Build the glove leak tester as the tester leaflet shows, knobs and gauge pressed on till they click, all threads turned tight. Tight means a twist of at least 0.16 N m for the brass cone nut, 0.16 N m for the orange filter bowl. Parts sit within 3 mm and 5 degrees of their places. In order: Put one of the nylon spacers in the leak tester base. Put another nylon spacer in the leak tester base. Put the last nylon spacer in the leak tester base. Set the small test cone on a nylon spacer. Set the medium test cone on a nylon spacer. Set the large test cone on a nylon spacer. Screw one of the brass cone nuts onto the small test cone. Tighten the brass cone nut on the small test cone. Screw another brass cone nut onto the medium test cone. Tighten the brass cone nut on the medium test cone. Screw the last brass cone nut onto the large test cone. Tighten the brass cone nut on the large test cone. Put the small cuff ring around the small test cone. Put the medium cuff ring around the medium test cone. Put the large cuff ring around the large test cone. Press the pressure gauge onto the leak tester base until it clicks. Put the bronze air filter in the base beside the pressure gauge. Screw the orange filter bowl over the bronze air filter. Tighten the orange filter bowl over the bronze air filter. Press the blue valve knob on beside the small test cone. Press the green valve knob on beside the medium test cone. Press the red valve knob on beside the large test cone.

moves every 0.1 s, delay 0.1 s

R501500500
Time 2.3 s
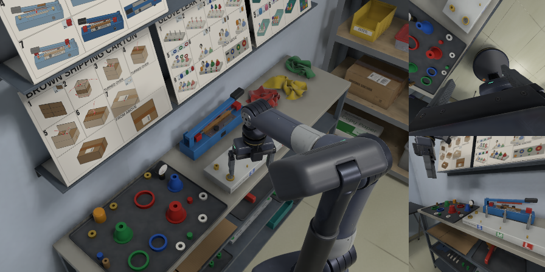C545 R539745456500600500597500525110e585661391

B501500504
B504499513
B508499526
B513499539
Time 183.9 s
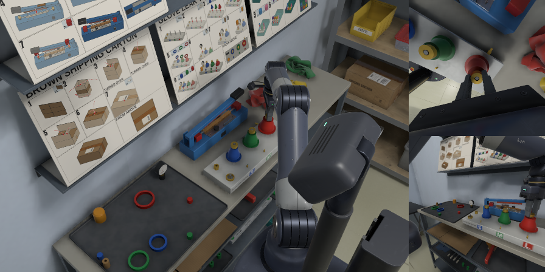C545 R568787563500600500492500600025e568700484

R501499498500556499500
R501499498500556500500
R501499498500555500500
R501499498499555500500
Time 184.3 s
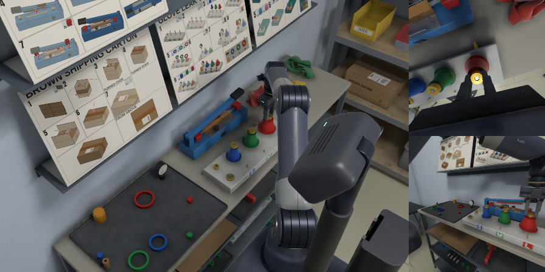C545 R569787564500600501576500565025e568699484

R501499498499555500500
R500499498500555500500
R500499498500555500500
R500499498499556500500
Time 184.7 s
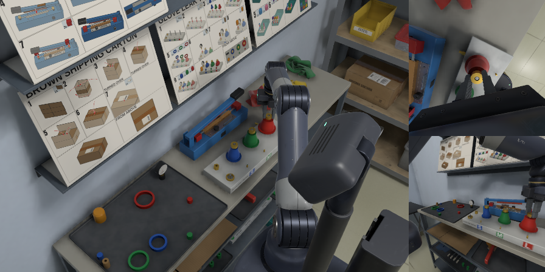C545 R569787564500600500600500498025e568700484

R500499498499555500500
R500499498500556500500
R500499498500555500500
R500499498499555500500
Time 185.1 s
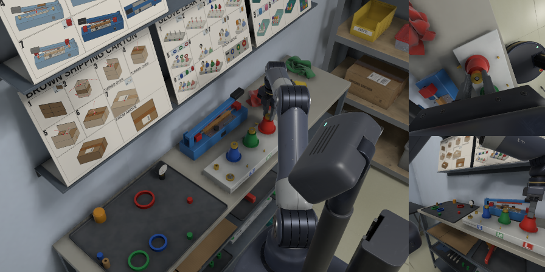C545 R569787564500600501557500418025e568700484

R499499498499555500500
R499499498500555500500
R499499498500556500500
R499499499499555500500
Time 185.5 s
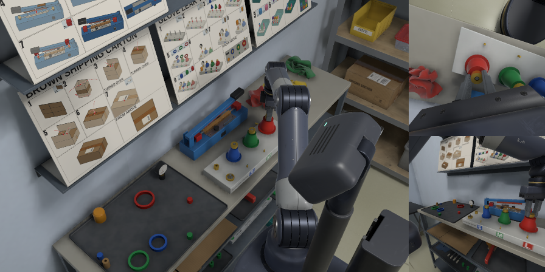C545 R569787563500600501477500403025e568699484

R499499499499555500500
R500499499500554500500
R500499499500546500500
R500499499500535500500
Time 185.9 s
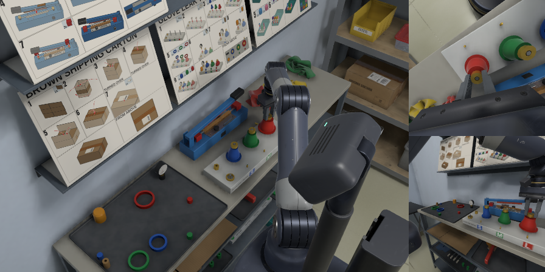C545 R569787563500600500413500450025e568700484

R500499499500519500500
R500499499500507500514
hold
hold
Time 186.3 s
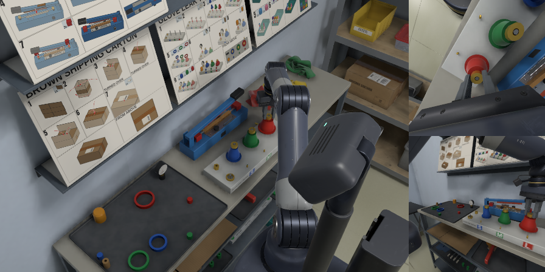C545 R569787563500600500402500482030e568700484

hold
R500499499500497500500
R500499499500486500500
R500500499500473500500
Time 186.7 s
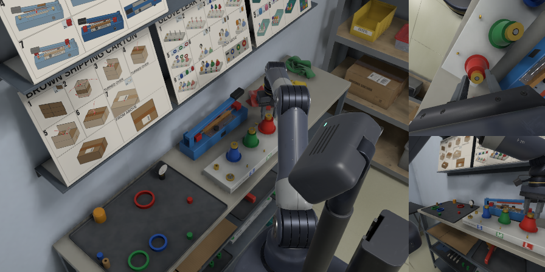C545 R569787563500600500402500480039e568700484

R500500499500459500500
R500499499500449500500
R500499499500446500500
R500499499500446500500
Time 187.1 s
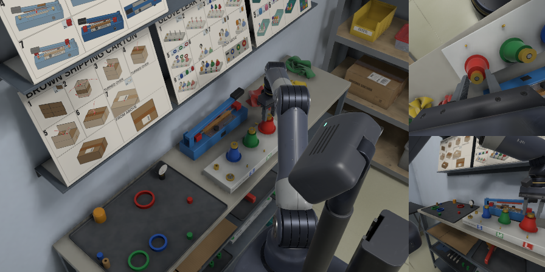C545 R569787563500600500429500430039e568700484

R500499499500445501500
R500499499500446501500
R500499499500445500500
R500499499500444500500
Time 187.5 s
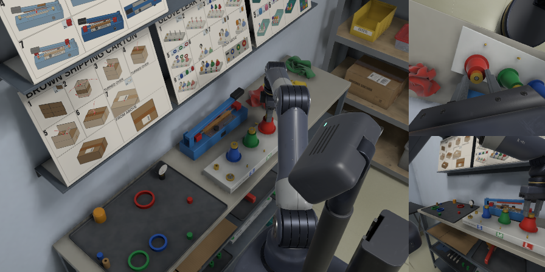C545 R569787563500600500503500400039e568700484

R500499499500445500500
R500500499500445500500
R500499499500444500500
R500499499500445501500
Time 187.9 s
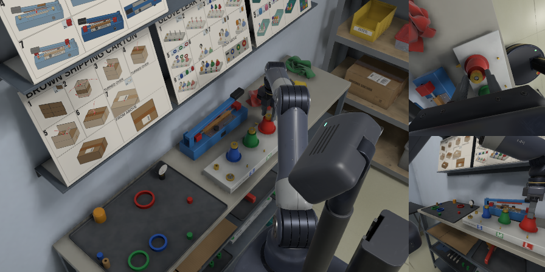C545 R569787563500600500576500435039e568700484

R500499499500445501500
R500499499500445500500
R500499499500445500500
R500499499500446500500
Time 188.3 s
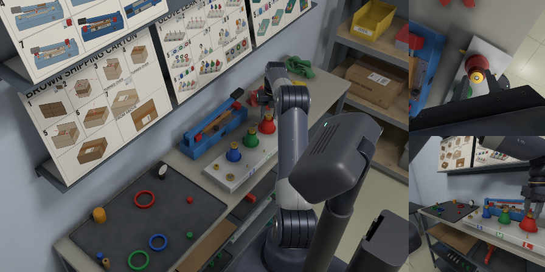C545 R569787563500600500599500514039e568700484

R500500499500445500500
R500500499500445500500
R500499499500444500500
R500499499500445500500
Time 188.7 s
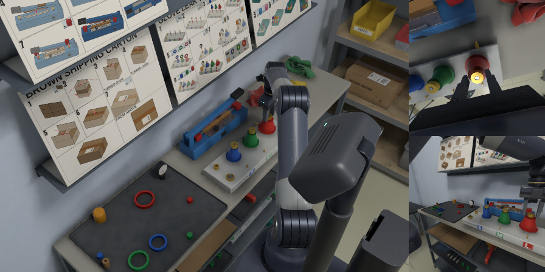C545 R569788563500600500557500582039e568700484

R500499499500445501500
R500499499500444501500
R501499499501445500500
R500499499501447500500
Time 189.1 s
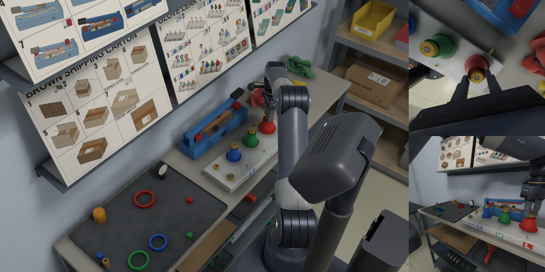C545 R569787563500600500487500599039e568700484

R500499499500454500500
R500499499500466500500
R500500499500481500500
hold
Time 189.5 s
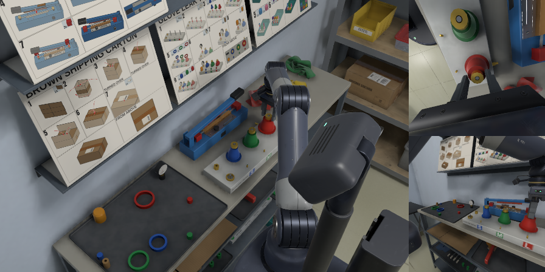C545 R569787563500600500421500561039e568700484

hold
R500499499500500500477
hold
hold
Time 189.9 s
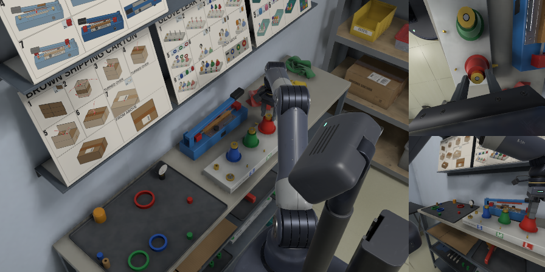C545 R569788563500600500418500557039e568700484

hold
hold
hold
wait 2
R500499499500513500500
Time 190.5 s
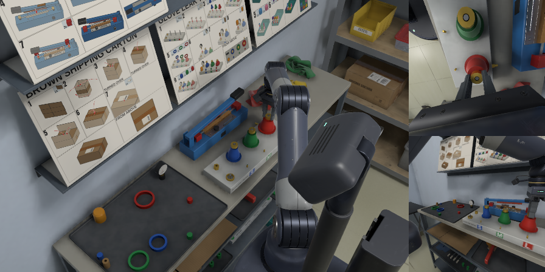C545 R569787563500600500417500556025e568700484

R500499499500527500500
R500499499500540500500
R501499499500549500500
R501499499500554500500
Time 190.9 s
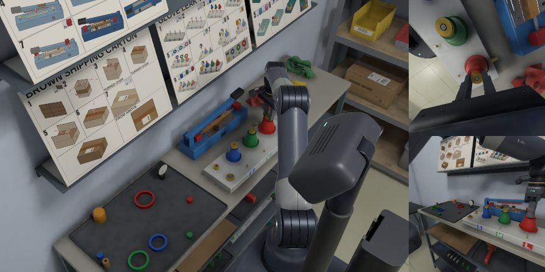C545 R569787563500600500452500588025e568700484

R501499499500554499500
R501499499500554499500
R501499498500555500500
R501499498500554499500
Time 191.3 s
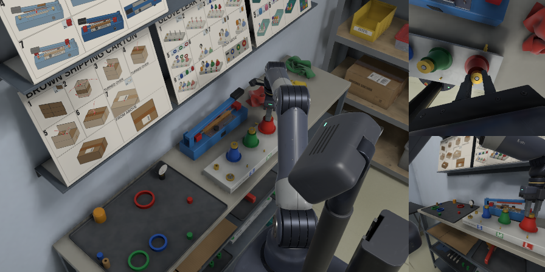C545 R569788563500600500531500595025e568700484

R501499498499554499500
R501499498500554500500
R500499498500555500500
R500499498499554500500
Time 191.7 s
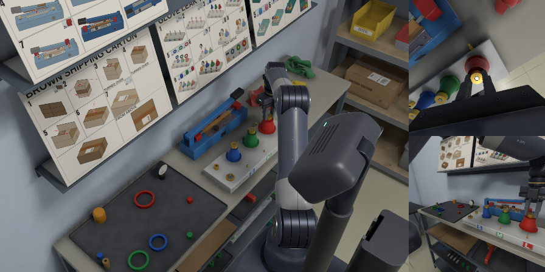C545 R569788564500600501591500542025e568700484

R500499498499555500500
R500499498499554500500
R500499498499554500500
R500499498499554500500
